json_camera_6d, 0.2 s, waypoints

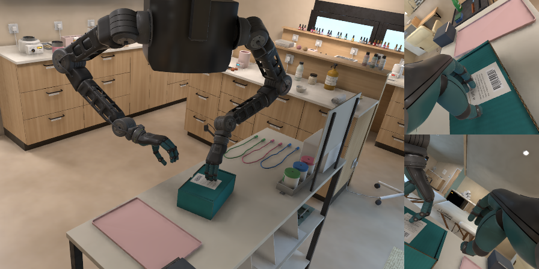R -125 98 1341, 48 87 13, 76 -34 -55, 44, tips 14 18 124, 21 76 125, 4 76 125, -13 77 121. L 39 169 1469, -5 88 47, 32 -43 84, 36, tips 15 -21 125, 21 -72 125, 4 -72 125, -12 -73 121. Base. Camera 1770, 11 -89 -45
{"right": {"position": [-0.125, 0.098, 1.341], "rotation": [0.435, -0.363, 0.824, 0.761, -0.341, -0.552], "gripper": 0.044, "thumb": [0.014, 0.018, 0.124], "index": [0.021, 0.076, 0.125], "middle": [0.004, 0.076, 0.125], "ring": [-0.013, 0.077, 0.121]}, "left": {"position": [0.039, 0.169, 1.469], "rotation": [-0.945, -0.193, 0.264, 0.323, -0.432, 0.842], "gripper": 0.036, "thumb": [0.015, -0.021, 0.125], "index": [0.021, -0.072, 0.125], "middle": [0.004, -0.072, 0.125], "ring": [-0.012, -0.073, 0.121]}, "base": [0.000, 0.000, 0.000]}

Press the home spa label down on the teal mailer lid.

{"right": {"position": [-0.126, 0.097, 1.339], "rotation": [0.438, -0.362, 0.823, 0.762, -0.337, -0.553], "gripper": 0.044, "thumb": [0.015, 0.018, 0.124], "index": [0.021, 0.076, 0.125], "middle": [0.004, 0.076, 0.125], "ring": [-0.013, 0.078, 0.121]}, "left": {"position": [0.017, 0.160, 1.478], "rotation": [-0.945, -0.192, 0.265, 0.324, -0.434, 0.841], "gripper": 0.037, "thumb": [0.015, -0.021, 0.125], "index": [0.022, -0.072, 0.125], "middle": [0.004, -0.072, 0.125], "ring": [-0.012, -0.072, 0.121]}, "base": [0.000, 0.000, 0.000]}
